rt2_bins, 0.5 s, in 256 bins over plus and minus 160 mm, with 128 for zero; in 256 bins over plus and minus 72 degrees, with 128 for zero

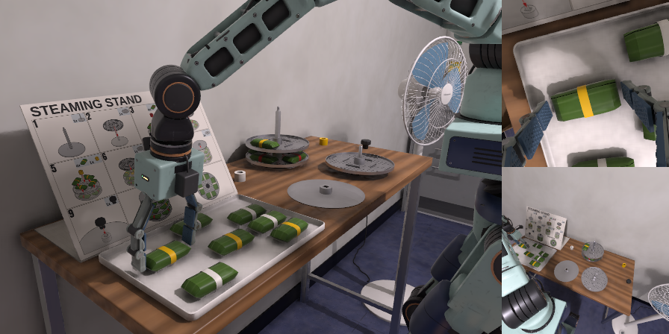R 469 499 32, 17 -2 -99, -8 -100 1, 99. Base. Camera 11 917 379, 53 -79 -31, -83 -56 1

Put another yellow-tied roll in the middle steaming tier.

0 128 128 124 128 128 129 96 128 128 128
